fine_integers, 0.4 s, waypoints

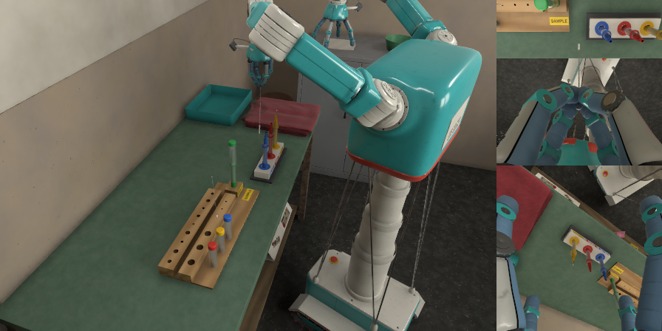R 359 -110 477, 0 0 -100, -19 98 0, 126, tips 0 -73 123, 72 0 123, 0 72 123, -72 0 123. L 413 249 424, -1 0 -100, 91 -42 -1, 0, tips 0 5 124, 5 0 123, 0 -7 124, -7 0 124. Base. Camera -255 1131 903, 51 -63 -59, -78 -63 -1
35902,-11016,47733,-2956,31257,-71,12610,0,-7257,12321,7237,0,12328,0,7239,12327,-7238,0,12328,41256,24873,42411,-26409,-16837,159,0,0,477,12352,540,0,12290,0,-721,12362,-683,0,12359,0,0,0

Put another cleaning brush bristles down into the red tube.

35922,-11001,47726,-2957,31265,-62,12610,0,-7253,12323,7235,0,12329,0,7235,12329,-7235,0,12329,45304,14466,45370,-26448,-16861,112,16,0,357,12224,350,0,12273,0,-476,12216,-473,0,12253,13,3,-4
